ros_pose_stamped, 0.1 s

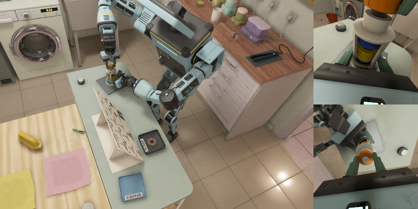R 421 -240 167, 0 0 -100, 96 -29 0, 40. L 420 -238 52, 16 -90 -40, -99 -17 -2, 67. Base. Camera 1104 722 1241, -50 -38 -78, -71 70 11
right_pose: {position: {x: 0.4212, y: -0.2397, z: 0.1668}, orientation: {x: -0.802, y: -0.597, z: 0.001, w: 0.000}}
right_gripper: {position: 0.0403}
left_pose: {position: {x: 0.4196, y: -0.2379, z: 0.0519}, orientation: {x: 0.637, y: -0.543, z: 0.424, w: 0.347}}
left_gripper: {position: 0.0670}
base: {forward: 0.0000, left: 0.0000, turn_left: 0.000}

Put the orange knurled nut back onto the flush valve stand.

right_pose: {position: {x: 0.4214, y: -0.2407, z: 0.1668}, orientation: {x: -0.801, y: -0.598, z: 0.001, w: 0.000}}
right_gripper: {position: 0.0503}
left_pose: {position: {x: 0.4197, y: -0.2377, z: 0.0502}, orientation: {x: 0.639, y: -0.542, z: 0.421, w: 0.347}}
left_gripper: {position: 0.0602}
base: {forward: -0.0001, left: 0.0002, turn_left: 0.000}
